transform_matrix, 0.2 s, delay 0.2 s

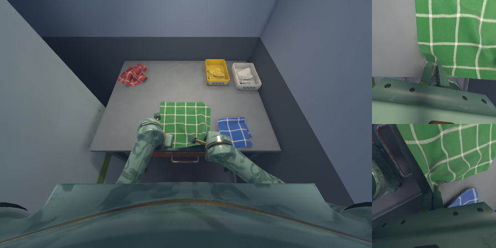R 333 -105 824, 41 -2 -91, 91 -9 41, 2. L 344 105 819, 23 -3 -97, -19 -98 -1, 12. Base. Head 0 60. Camera 126 0 1375, 50 0 -87, 0 -100 0
right matrix: 0.092 0.906 0.413 0.333 0.995 -0.094 -0.015 -0.105 0.025 0.413 -0.911 0.824; gripper: 0.002
left matrix: 0.955 -0.194 0.225 0.344 -0.192 -0.981 -0.030 0.105 0.227 -0.015 -0.974 0.819; gripper: 0.012
base: 0.000 0.000 0.000
head: -0.001 1.049

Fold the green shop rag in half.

right matrix: 0.094 0.930 0.355 0.330 0.995 -0.095 -0.014 -0.112 0.020 0.355 -0.935 0.825; gripper: 0.022
left matrix: 0.957 -0.168 0.234 0.341 -0.163 -0.986 -0.041 0.113 0.238 0.001 -0.971 0.817; gripper: 0.036
